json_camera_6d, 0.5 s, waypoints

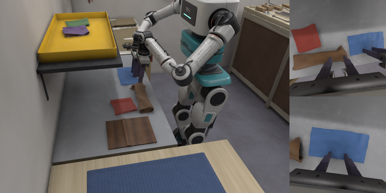R -75 -159 1551, -14 83 53, -20 -55 81, 53. L -31 -111 1338, -14 75 65, -20 -66 72, 47. Base. Camera 756, 1 -83 -56
{"right": {"position": [-0.075, -0.159, 1.551], "rotation": [-0.969, -0.009, -0.249, -0.202, -0.552, 0.809], "gripper": 0.053}, "left": {"position": [-0.031, -0.111, 1.338], "rotation": [-0.968, 0.029, -0.249, -0.205, -0.663, 0.720], "gripper": 0.047}, "base": [0.000, 0.000, 0.000]}

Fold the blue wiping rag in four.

{"right": {"position": [-0.075, -0.158, 1.553], "rotation": [-0.968, -0.009, -0.249, -0.203, -0.552, 0.809], "gripper": 0.036}, "left": {"position": [-0.032, -0.111, 1.338], "rotation": [-0.968, 0.029, -0.248, -0.205, -0.663, 0.720], "gripper": 0.047}, "base": [0.000, 0.000, 0.000]}
